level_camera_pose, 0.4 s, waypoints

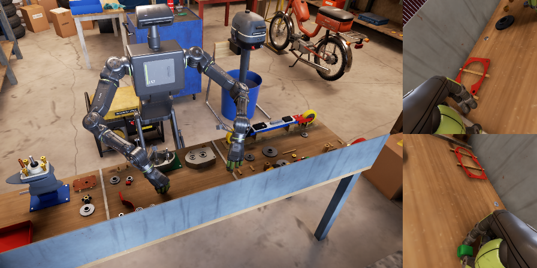R -172 1072 872, 0 100 0, 89 0 -46, 3, tips 13 34 124, 20 59 126, 6 44 69, -9 40 61, -21 40 55. L 160 1009 971, -1 100 -1, 24 1 97, 24, tips 15 -28 124, 23 -66 125, 7 -66 125, -10 -40 66, -21 -39 59. Base. Camera 1089, 1 64 77, 100 -1 0
R457768468500600500589500454003t500500500i500500500m500500500r500500500l500500500 L540752493499600499524501597024t500500500i500500500m500500500r500500500l500500500 B500500500

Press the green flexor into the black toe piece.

R456765468500600500589500454000t506520493i500480491m500500496r500501496l500501498 L540752493500600499524501597024l500500499
